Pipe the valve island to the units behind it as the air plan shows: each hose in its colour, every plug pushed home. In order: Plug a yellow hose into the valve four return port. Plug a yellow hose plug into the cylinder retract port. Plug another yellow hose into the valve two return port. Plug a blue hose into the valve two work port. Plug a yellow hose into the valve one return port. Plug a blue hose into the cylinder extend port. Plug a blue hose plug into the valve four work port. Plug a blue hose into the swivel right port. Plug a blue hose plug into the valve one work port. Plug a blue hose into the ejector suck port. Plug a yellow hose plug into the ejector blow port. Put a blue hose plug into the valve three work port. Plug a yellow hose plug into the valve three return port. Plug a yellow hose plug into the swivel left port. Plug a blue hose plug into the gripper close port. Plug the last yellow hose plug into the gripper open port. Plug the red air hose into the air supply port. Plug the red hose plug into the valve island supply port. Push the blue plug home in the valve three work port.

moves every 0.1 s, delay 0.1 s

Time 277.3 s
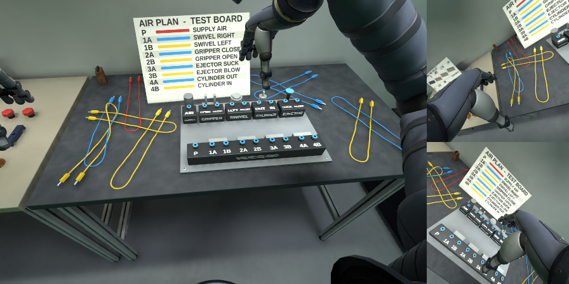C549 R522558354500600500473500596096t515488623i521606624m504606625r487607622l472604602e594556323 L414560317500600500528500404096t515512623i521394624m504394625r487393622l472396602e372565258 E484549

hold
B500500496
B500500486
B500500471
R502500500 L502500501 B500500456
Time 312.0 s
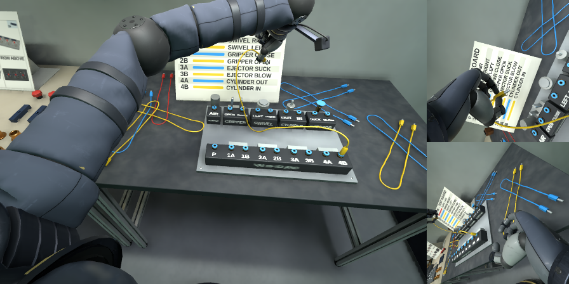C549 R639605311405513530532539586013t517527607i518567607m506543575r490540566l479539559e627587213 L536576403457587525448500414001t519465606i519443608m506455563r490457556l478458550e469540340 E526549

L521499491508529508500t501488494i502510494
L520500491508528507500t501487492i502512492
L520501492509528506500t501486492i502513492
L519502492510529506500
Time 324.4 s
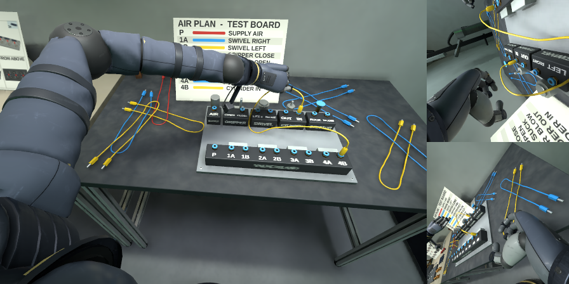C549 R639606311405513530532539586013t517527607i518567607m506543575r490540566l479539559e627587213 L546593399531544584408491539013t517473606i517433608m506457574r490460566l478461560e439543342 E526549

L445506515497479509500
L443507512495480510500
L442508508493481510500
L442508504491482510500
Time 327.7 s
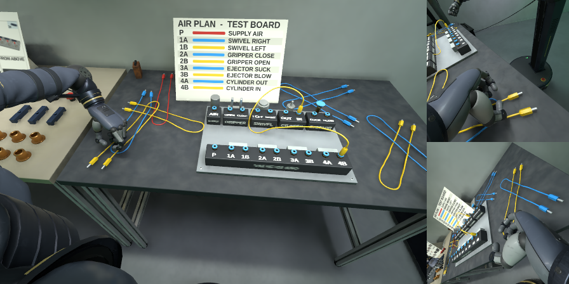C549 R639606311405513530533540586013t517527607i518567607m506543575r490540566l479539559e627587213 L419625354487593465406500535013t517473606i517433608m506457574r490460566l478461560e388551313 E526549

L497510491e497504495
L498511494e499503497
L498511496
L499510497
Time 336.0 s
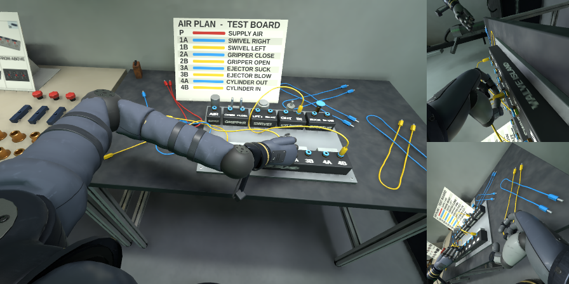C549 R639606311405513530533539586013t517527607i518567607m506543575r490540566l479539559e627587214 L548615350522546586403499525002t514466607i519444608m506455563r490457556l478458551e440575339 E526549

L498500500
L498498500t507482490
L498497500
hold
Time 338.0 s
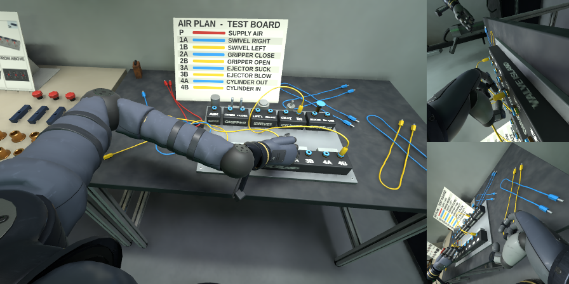C549 R639606311405513530532540586013t517527607i518567607m506543575r490540566l479539559e627587213 L547615349521547585403499525011t516472607i518436608m506456565r490457557l478459552e439574339 E526549

L500500500i500499500m500500505r500503504l500501505
L499498497m500501505r500502504
L498492492r500501505l500500504
L495483486r500500502l501500502
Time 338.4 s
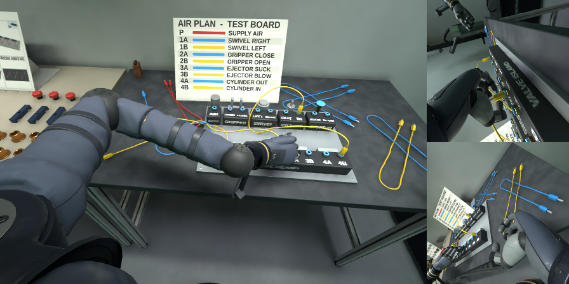C549 R639606311405513530533539586013t517527607i518567607m506543575r490540566l479539559e627587213 L547615349521547586403499525013t517473607i518434607m506456572r490460563l478461557e439574339 E526549

L492473483499498500500r500500502
L490462485497496500500
L487450491496493500500e502470506
L484443497494490500500e501463506
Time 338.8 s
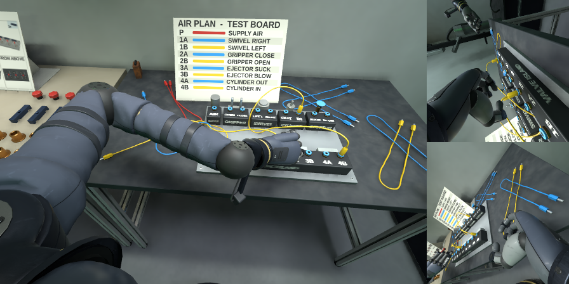C549 R639606311405513530532539586013t517527607i518567607m506543575r490540566l479539559e627587213 L544603343519549585403500522013t517473607i518433607m506456574r490460566l479461560e439569340 E526549

L481440502493487500500e498461505
L475443507491484500500e496462502
L465451512488480499500
L456462515486476497500
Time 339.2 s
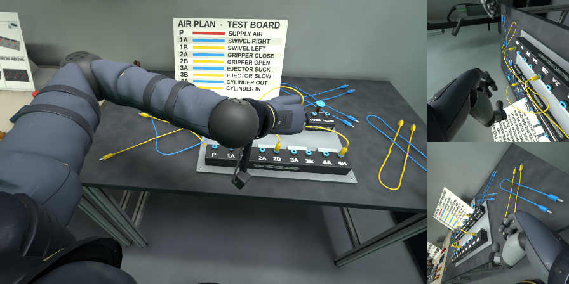C549 R639606311405513530532539586013t517527607i518567607m506543575r490540566l479539559e627587213 L535579343504557582400501504013t517473607i518433607m506456574r490460566l479461560e438553342 E526549

L449476518485473495500
L445488520485472494500
L444496522485472492500e460499486
L443500522486472490500e456499481
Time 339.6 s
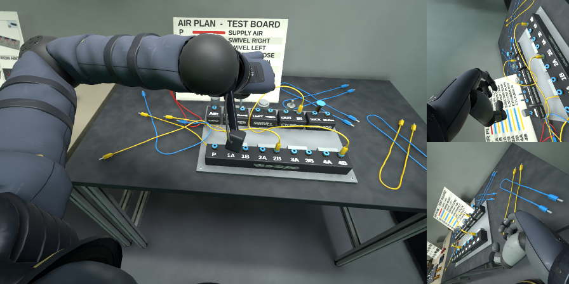C549 R639605311405513530532539586013t517527607i518567607m506543575r490540566l479539559e627587213 L513568350482574565406505467013t517473607i518433607m506456574r490460566l479461560e426547339 E526549

L443502522488472489500
L443501521489472489500
L443501520490472487500
L443502520491473486500
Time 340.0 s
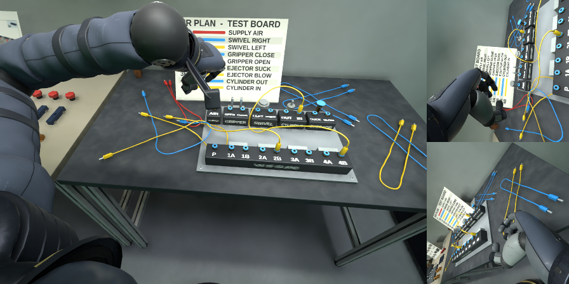C549 R639605311405513530532539586013t517527607i518567607m506543575r490540566l479539559e628587213 L489569358473588540428509431013t517473607i518433607m506456574r490460566l479461560e406548330 E526549

L443502520493473485500
L443504519495473485500
L442507519497473484500
L444512517499475485500
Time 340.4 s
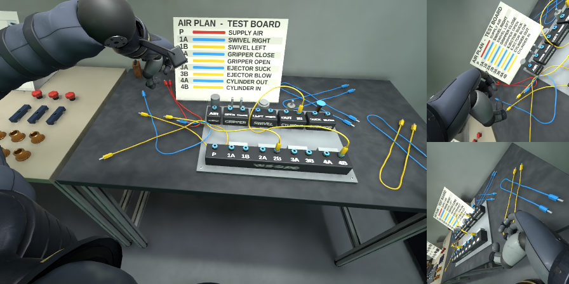C549 R639605311405513530532539586013t517527607i518567607m506543575r490540566l479539559e628587213 L464571365482596520464512408013t517473607i518433607m506456574r490460566l479461560e389550314 E526549

L451518513500479487500
L460523510501483490500
L469524507501488493500
L478521505501492495500
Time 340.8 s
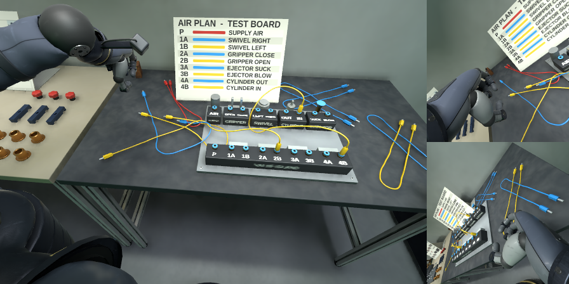C549 R640605311405513530533539586013t517527607i518567607m506543575r490540566l479539559e628587213 L444578371497599516498515401013t517473607i518433607m506456574r490460566l479461560e377550297 E526549

L485515503501494497500
L491510501501496498500
hold
L499501500
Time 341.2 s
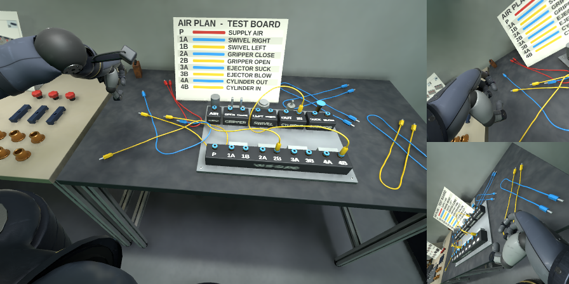C549 R639605311405513530533539586013t517527607i518567607m506543575r490540566l479539559e628587213 L437585373501599517509516402013t517473607i518433607m506456574r490460566l479461560e374548290 E526549

hold
hold
L500500504500497499500
L499500508500492497500
L498502513499487495500
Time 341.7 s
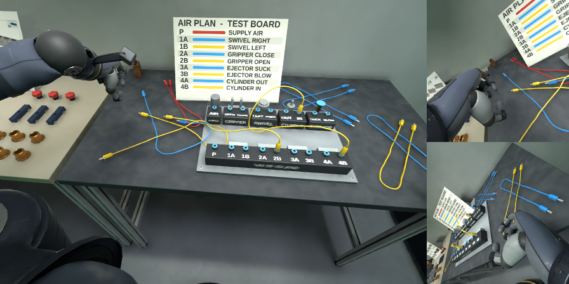C549 R639605311405513530533539586013t517527607i518567607m506543575r490540566l479539559e628587213 L436585374501599517511517402013t517473607i518433607m506456574r490460566l479461560e375548291 E526549

L497505518499483493500
L496511525501479491500
L495517530502475490500
L494522533503472490500
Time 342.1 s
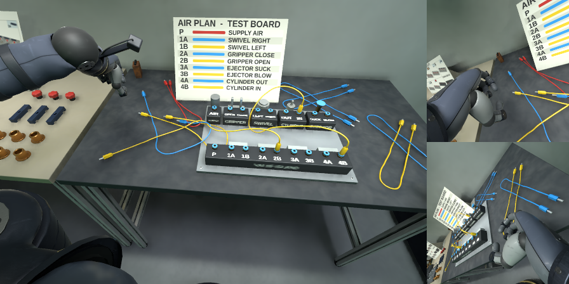C549 R639605311405513530533539586013t517527607i518567607m506543575r490540566l479539559e627587213 L435588381507598517536514408013t517473607i518433607m506456574r490460566l479461560e378550298 E526549

L494524534504472490500e517508528
L495525534505472490500e520508529
L495524533506471490500e522509528
L496523532508471491500
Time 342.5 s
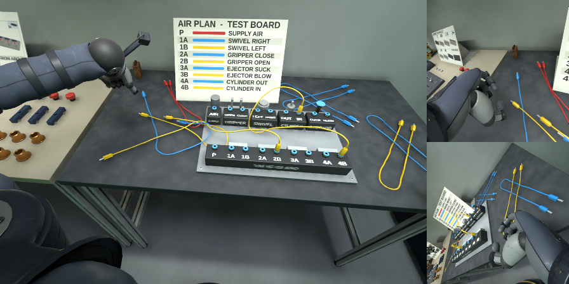C549 R639606311405513530533539586013t517527607i518567607m506543575r490540566l479539559e627587213 L433598396513595527572509431013t517473607i518433607m506456574r490460566l479461560e385554310 E526549

L496523532509471492500
L497524531509472493500
L497524530509473495500
L497523527509475496500
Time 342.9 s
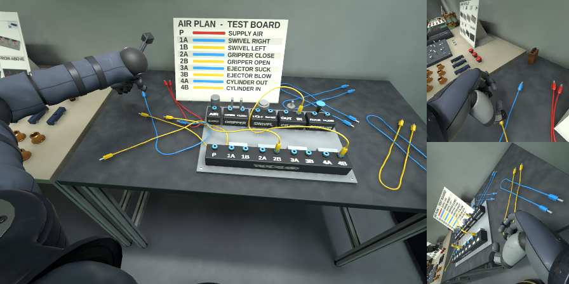C549 R639606311405513530533539586013t517527607i518567607m506543575r490540566l479539559e627587213 L431608411510590543595504468013t517473607i518433607m506456574r490460566l479461560e397560322 E526549

L498521524509478497500
L498521521507482498500
L499520518506486499500
L499516513504490499500
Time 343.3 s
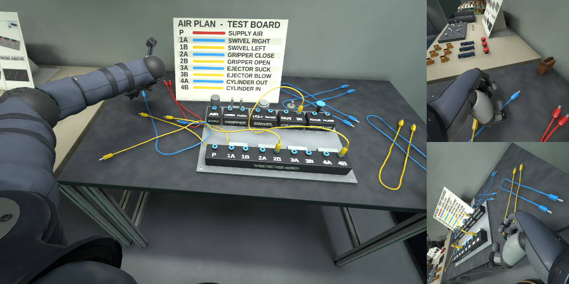C549 R639606311405513530533540586013t517527607i518567607m506543575r490540566l479539559e627587213 L429618422498584555600501501013t517473607i518433607m506456574r490460566l479461560e411568330 E526549

L499511508503493500500e515503506
hold
L500501501
L500500500
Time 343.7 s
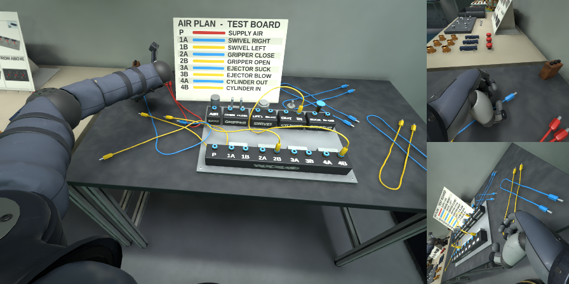C549 R639606311405513530533540586013t517527607i518567607m506543575r490540566l479539559e627587213 L429623426493581558599501512013t517473607i518433607m506456574r490460566l479461560e418570334 E526549

hold
L500500501
L499503505
L497507510500500499500
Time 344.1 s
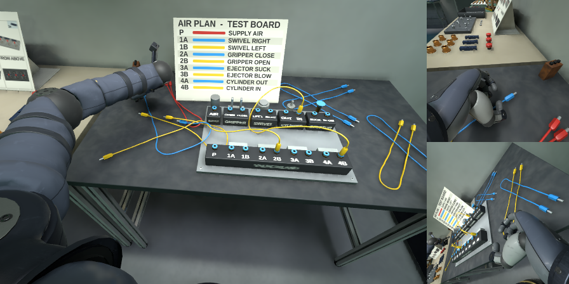C549 R639605311405513530533539586013t517527607i518567607m506543575r490540566l479539559e627587213 L429623427492581558599501512013t517473607i518433607m506456574r490460566l479461560e418570334 E526549

L496511514
L496513516
L496515514
L497515511
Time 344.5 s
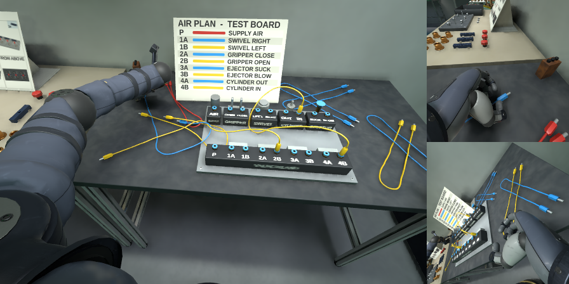C549 R639605311405513530533539586013t517527607i518567607m506543575r490540566l479539559e627587213 L427628433493581558599500512013t517473607i518433607m506456574r490460566l479461560e424572336 E526549

L498514506
L500512502
L500509500
L500507500
